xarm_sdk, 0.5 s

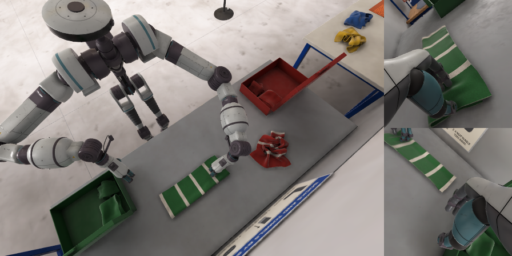R 510 -282 990, -11 -2 -99, 97 20 -11, 56, tips 21 20 154, 30 96 155, 6 96 154. L 782 160 845, 1 -2 -100, 0 100 -2, 35, tips 21 -29 154, 30 -86 154, 6 -85 155. Base. Camera 942 -53 1988, -38 20 -90, 58 81 -7
right.set_servo_cartesian([509.9, -281.7, 990.3, -173.8, 0.0, 101.5])
right.set_gripper_position(398)
right.move_thumb(21.2, 19.8, 153.6)
right.move_index(29.6, 95.8, 154.7)
right.move_middle(5.6, 96.1, 154.2)
left.set_servo_cartesian([782.3, 160.0, 845.2, -179.0, 0.3, -180.0])
left.set_gripper_position(253)
left.move_thumb(20.9, -29.4, 153.8)
left.move_index(29.7, -85.7, 154.3)
left.move_middle(5.8, -84.7, 154.5)
base.move(0.0, 0.0, 0.0)

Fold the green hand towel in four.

right.set_servo_cartesian([510.5, -281.6, 990.2, -173.8, 0.0, 101.5])
right.set_gripper_position(399)
right.move_thumb(21.3, 19.9, 153.6)
right.move_index(30.2, 96.2, 154.5)
right.move_middle(5.5, 96.3, 154.6)
left.set_servo_cartesian([782.9, 153.4, 842.0, -178.9, 0.2, -180.0])
left.set_gripper_position(142)
left.move_thumb(20.9, -36.4, 152.8)
left.move_index(29.7, -78.1, 154.3)
left.move_middle(5.8, -75.8, 154.6)
base.move(0.0, 0.1, 0.0)
